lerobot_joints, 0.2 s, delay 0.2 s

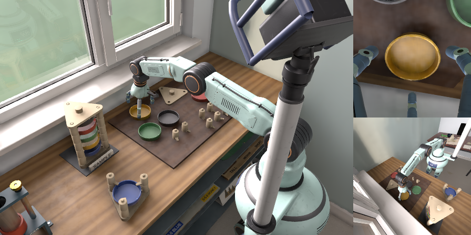R joints 0 71 36 0 62 -74, 728 -2 66, 11 -1 -99, 28 96 3, 123, tips 0 -70 147, 60 35 147, -60 35 146. Torso joints 318. Base. Camera -195 761 1041, 50 -56 -66, -74 -67 2
{"j1.pos": 0.0, "j2.pos": 70.9, "j3.pos": 36.0, "j4.pos": -0.4, "j5.pos": 62.4, "j6.pos": -73.8, "grip.pos": 86, "thumb_x.pos": 0.0, "thumb_y.pos": -69.6, "thumb_z.pos": 146.9, "index_x.pos": 60.1, "index_y.pos": 34.7, "index_z.pos": 146.9, "middle_x.pos": -59.9, "middle_y.pos": 34.8, "middle_z.pos": 146.4, "t1.pos": 318.2, "forward.pos": 0.0, "left.pos": 0.0, "turn_left.pos": 0.0}

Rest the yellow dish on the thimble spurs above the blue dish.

{"j1.pos": 0.0, "j2.pos": 74.6, "j3.pos": 34.2, "j4.pos": -0.4, "j5.pos": 60.6, "j6.pos": -73.8, "grip.pos": 76, "thumb_x.pos": 0.0, "thumb_y.pos": -62.6, "thumb_z.pos": 146.9, "index_x.pos": 53.5, "index_y.pos": 31.3, "index_z.pos": 146.9, "middle_x.pos": -51.5, "middle_y.pos": 29.8, "middle_z.pos": 146.4, "t1.pos": 318.2, "forward.pos": -0.1, "left.pos": 0.1, "turn_left.pos": 0.0}
